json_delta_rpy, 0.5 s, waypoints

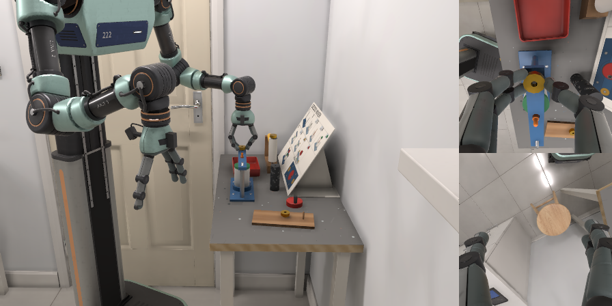R 492 -346 293, 0 0 -100, 0 100 0, 126, tips 0 -75 146, 12 74 147, -12 74 147. L 355 367 153, -1 0 -100, 93 36 0, 20, tips 0 19 145, 12 -18 146, -12 -19 147. Base. Camera 1002 -1008 672, -43 84 -34, 89 46 0

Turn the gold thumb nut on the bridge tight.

{"right": {"position": {"x": 0.3, "y": -0.3, "z": -0.2}, "rotation": {"roll": 0.0, "pitch": -0.1, "yaw": 0.0}}, "left": {"position": {"x": -0.4, "y": -0.6, "z": 0.0}, "rotation": {"roll": 0.0, "pitch": -0.4, "yaw": -16.0}, "grip": 0.24, "thumb": {"thumb_x": 0.0, "thumb_y": 5.3, "thumb_z": 0.2}, "index": {"index_x": 0.0, "index_y": -4.8, "index_z": 0.2}, "middle": {"middle_x": 0.0, "middle_y": -4.9, "middle_z": 0.1}}}
